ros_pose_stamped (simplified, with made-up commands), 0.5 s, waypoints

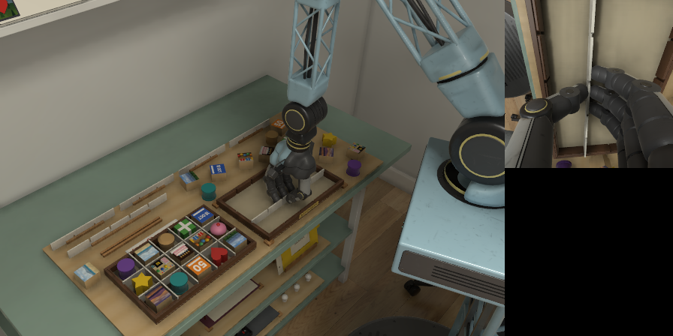R 486 -96 42, 11 -4 -99, 93 -35 12, 0, tips 0 -12 175, 30 10 178, 0 10 178, -30 10 178. Base. Camera 170 917 987, 30 -72 -63, -92 -40 2
pose: {position: {x: 0.4856, y: -0.0963, z: 0.0423}, orientation: {x: 0.822, y: 0.566, z: 0.033, w: 0.048}}
gripper: {position: 0.0000}
thumb: {thumb_x: 0.0000, thumb_y: -0.0121, thumb_z: 0.1753}
index: {index_x: 0.0303, index_y: 0.0097, index_z: 0.1776}
middle: {middle_x: 0.0000, middle_y: 0.0097, middle_z: 0.1776}
ring: {ring_x: -0.0303, ring_y: 0.0097, ring_z: 0.1776}
base: {forward: 0.0000, left: 0.0000, turn_left: 0.000}

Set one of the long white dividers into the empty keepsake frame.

pose: {position: {x: 0.4856, y: -0.0963, z: 0.0424}, orientation: {x: 0.823, y: 0.566, z: 0.035, w: 0.045}}
gripper: {position: 0.0083}
thumb: {thumb_x: 0.0000, thumb_y: -0.0184, thumb_z: 0.1754}
index: {index_x: 0.0303, index_y: 0.0170, index_z: 0.1778}
middle: {middle_x: 0.0000, middle_y: 0.0171, middle_z: 0.1778}
ring: {ring_x: -0.0303, ring_y: 0.0171, ring_z: 0.1779}
base: {forward: 0.0002, left: 0.0000, turn_left: 0.000}
